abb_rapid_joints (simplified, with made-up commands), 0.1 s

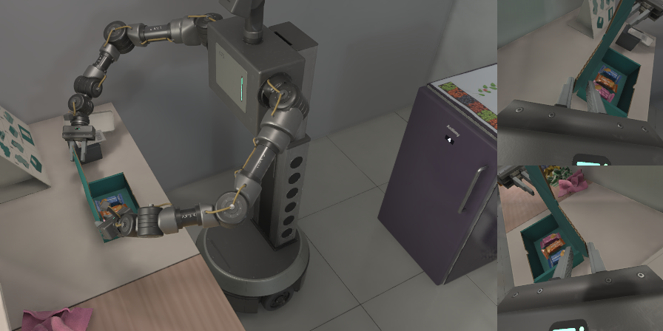R joints 76 44 -107 79 -8 20 71, 661 -210 169, 40 75 -53, 88 -47 -1, 28. L joints 57 29 -57 65 -50 10 41, 680 126 168, 32 -78 -53, -93 -37 0, 24. Torso joints 774. Base. Camera 854 1274 1457, -39 -61 -69, -86 51 3
T_ROB_R: MoveAbsJ [75.9,44.3,-107.4,78.9,-7.7,20.1,71.2], v10, fine, tool0;
T_ROB_R: g_MoveTo 27.9;
T_ROB_L: MoveAbsJ [56.6,29.2,-56.8,65.0,-49.8,10.5,40.6], v10, fine, tool0;
T_ROB_L: g_MoveTo 24.1;
Set_torso [773.9];
Set_base [0.0,0.0,0.0];

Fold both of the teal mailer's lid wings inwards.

T_ROB_R: MoveAbsJ [75.9,45.3,-107.5,81.5,-8.0,18.0,71.0], v150, fine, tool0;
T_ROB_R: g_MoveTo 24.9;
T_ROB_L: MoveAbsJ [55.2,30.2,-56.0,68.5,-49.6,8.8,41.9], v150, fine, tool0;
T_ROB_L: g_MoveTo 21.1;
